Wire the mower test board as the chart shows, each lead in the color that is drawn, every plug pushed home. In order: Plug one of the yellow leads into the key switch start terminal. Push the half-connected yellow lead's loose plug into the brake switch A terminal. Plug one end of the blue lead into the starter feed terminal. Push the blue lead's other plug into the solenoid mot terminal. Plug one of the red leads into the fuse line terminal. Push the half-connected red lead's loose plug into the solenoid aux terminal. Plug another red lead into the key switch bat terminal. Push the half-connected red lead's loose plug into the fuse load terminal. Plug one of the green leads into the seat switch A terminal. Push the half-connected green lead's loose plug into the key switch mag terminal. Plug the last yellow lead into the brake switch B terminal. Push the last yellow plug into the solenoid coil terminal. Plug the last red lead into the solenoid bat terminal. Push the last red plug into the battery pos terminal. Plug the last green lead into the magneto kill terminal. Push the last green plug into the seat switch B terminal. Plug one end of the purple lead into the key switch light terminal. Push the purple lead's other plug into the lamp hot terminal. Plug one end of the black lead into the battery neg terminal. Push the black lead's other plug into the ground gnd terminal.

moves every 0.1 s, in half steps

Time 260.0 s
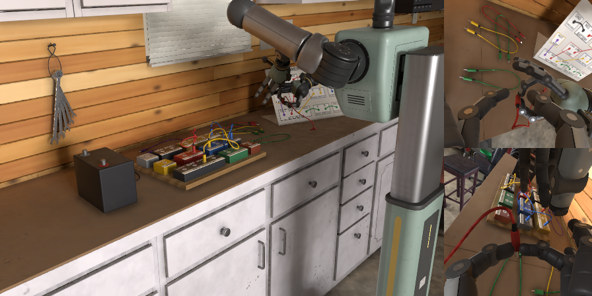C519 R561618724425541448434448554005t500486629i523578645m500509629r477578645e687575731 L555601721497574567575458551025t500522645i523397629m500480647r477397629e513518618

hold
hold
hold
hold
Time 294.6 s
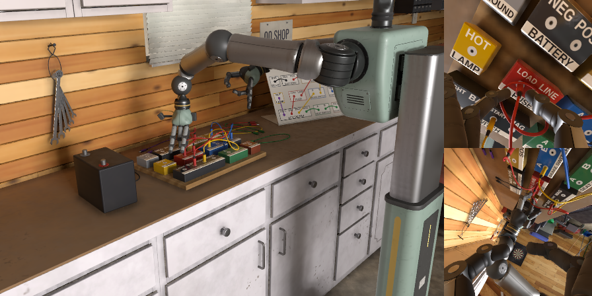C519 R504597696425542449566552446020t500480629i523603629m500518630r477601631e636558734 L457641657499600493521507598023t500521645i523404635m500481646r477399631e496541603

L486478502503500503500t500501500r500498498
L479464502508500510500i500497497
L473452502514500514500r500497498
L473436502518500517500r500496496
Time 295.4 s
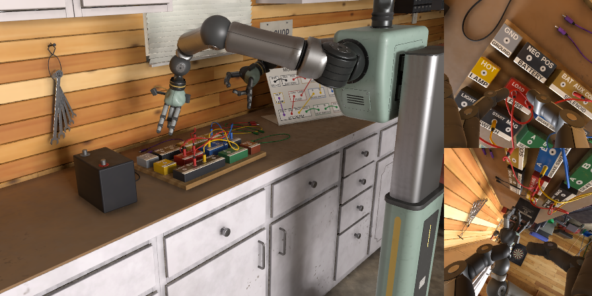C519 R504597696425542449566552446020t500480629i523603629m500518630r477601631e636558734 L447619659480597513521492597025t500522645i523402633m500480647r477397629e493529584

L498464501505500507500i500496496
L501482502
hold
L504498498
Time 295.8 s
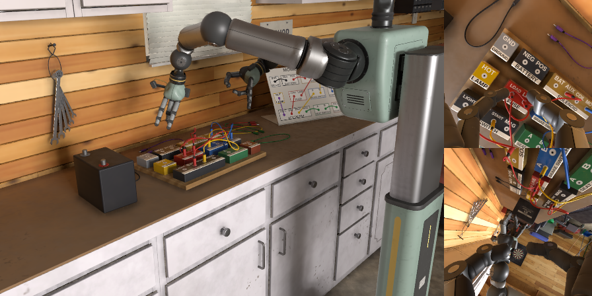C519 R504597696425542449566552446020t500480629i523603629m500518630r477601631e636558734 L446614659477596515521490597025t500522645i523398630m500480647r477397629e493527582

hold
R504498498501500497500
R510498504503500490500
R519500514505500481500
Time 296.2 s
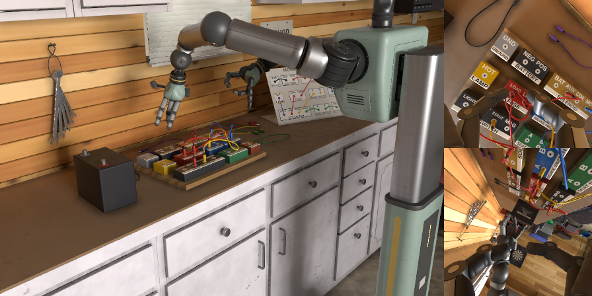C519 R504597696426545449568550446020t500480629i523603629m500518630r477601631e636557734 L446614659477596515521490597025t500522645i523398629m500480647r477397629e493527582

R530512525512502465500
R537526532518504449500
R546550539524508436500
R551574546525510429500
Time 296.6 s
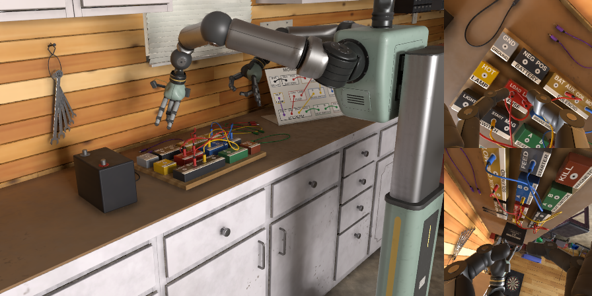C519 R512604704446573459580531448020t500480629i523603629m500518630r477601631e629543731 L446614659477596515521490597025t500522645i523398629m500480647r477397629e493527582

R551594546526510431500
R547608541526510437500
R543618536527510446500
R537620532526510453500
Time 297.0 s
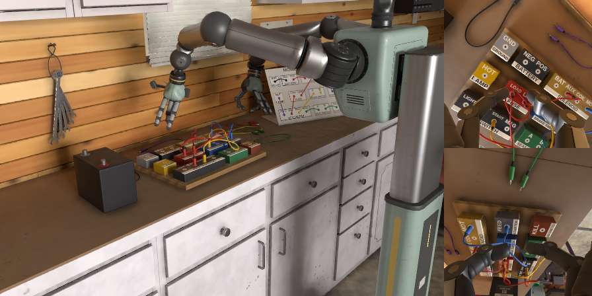C519 R523628714483596478584502445020t500480629i523603629m500518630r477601631e609539719 L446614659477596515521490597025t500522645i523398629m500480647r477397629e493527582

R535614527523508460500
R528596521519506468500
R521572513514504477500
R513544505510502487500
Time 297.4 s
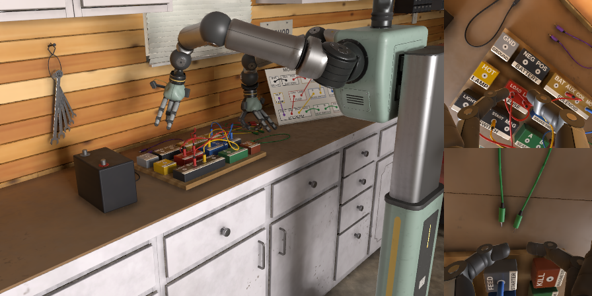C519 R528647719505599490580490441020t500480629i523603629m500518630r477601631e593550705 L446614659477596515521490597025t500522645i523398629m500480647r477397629e493527582

R510522503
hold
hold
hold
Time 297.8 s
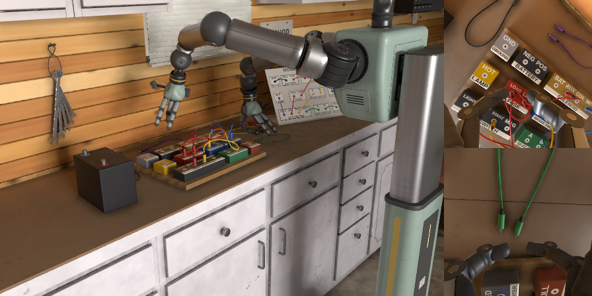C519 R529651720509599493579489440020t500480629i523603629m500518630r477601631e591552703 L446614659477596515521490597025t500522645i523398629m500480647r477397629e493527582

R506500498
hold
R506502498500502500500
R507510497
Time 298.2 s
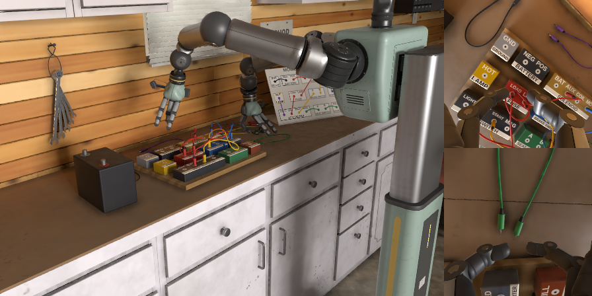C519 R529652720509599493579489440020t500480629i523603629m500518630r477601631e591553703 L446614659477596515521490597025t500522645i523398629m500480647r477397629e493527582

R507522495500504500500
R506532493500504500500
R506540493500504500500
R506542493500504500500e493530483
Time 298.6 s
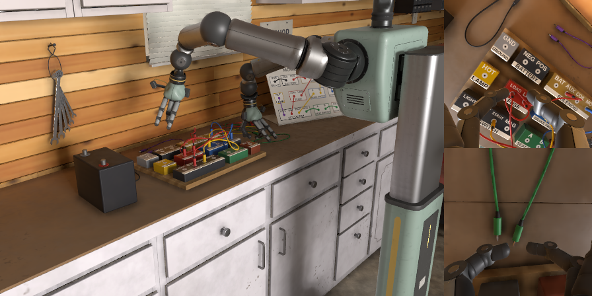C519 R529659719509599493577489438020t500480629i523603629m500518630r477601631e590558702 L446614659477596515521490597025t500522645i523398629m500480647r477397629e493527582

R506536493500504500500e491526484
R507528495e492524486
R506518498r500502498e495520487
R507510497t500503499i500498501m500496498r500501499e495518489
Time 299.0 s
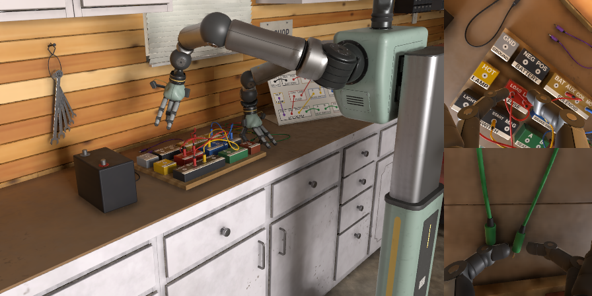C519 R529666718509599493576488436020t500480629i523603629m500518630r477601631e589561700 L446614659477596515521490597025t500522645i523398629m500480647r477397629e494528582

R506504498t500505497i500494505m500492496r500498502
Rt500508497i500494505m500487494r500495504
Rt500508496i500494505m500488494r500493505
R508500499t500508497i500494505m500490496r500493505
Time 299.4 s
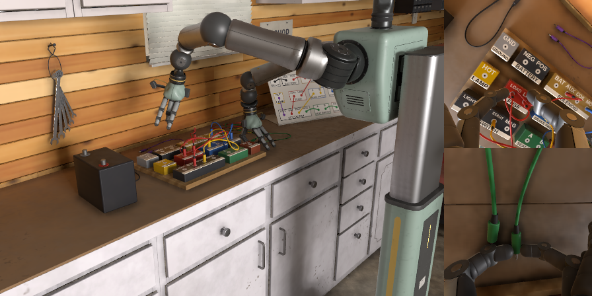C519 R529666718509599493576489436007t500485627i523597633m500510627r477597634e589562700 L446614659477596515521490597025t500522645i523398629m500480647r477397629e494527582

R508494499t500504499i500493505m500495499r500493505 L504494500502500499500
R508486499t500503500i500493504m500496500r500493504 L506492504503500501500
R507472497501502502500t500501500i500493504m500498499r500493504 L510486509505502502500
R507456495499506503500t500503500i500493504m500496499r500494504 L513480512505504502500
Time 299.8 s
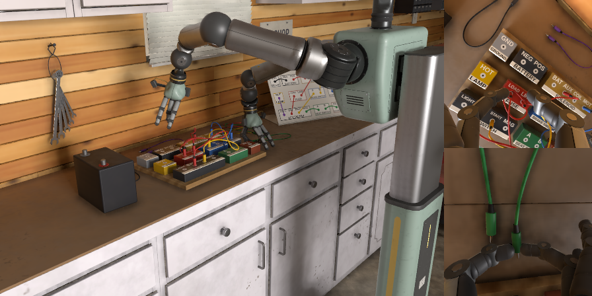C519 R530664718509599493576489436006t500486627i523588640m500510629r477587641e590559702 L447613660477596517522488597025t500522645i523398629m500480647r477397629e493527581

R511444489494514502500i500493504m500495498r500493504 L518474517508506503500
R518436480490528502500i500493504r500495503 L522472521510508503500
R518428471485544506500t500504499i500493503m500494497r500498501 L524470522510508503500
R519428462477560507500m500493496r500499500 L526470522510508504500
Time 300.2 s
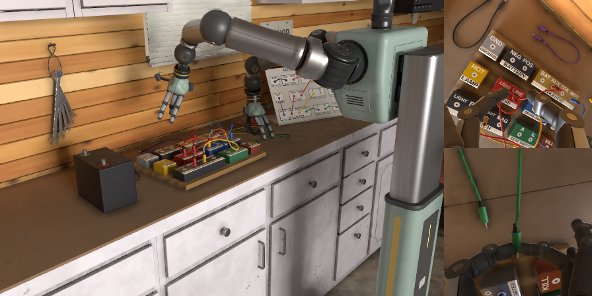C519 R531652715505599487565487425006t500487628i523582643m500510629r477581644e599551713 L450608664476594523527483595025t500522645i523398629m500480647r477397629e494525578

R516432459472568505500t500505498m500492496 L529470523510508504500
R509436458468572502500t500506497m500490494 L531472522510508504500
R498440458464574497500t500507496m500489493r500498501 L530474520512506504500
R490444461461572494500t500508496m500487492r500497501 L529474518512506502500e503492490
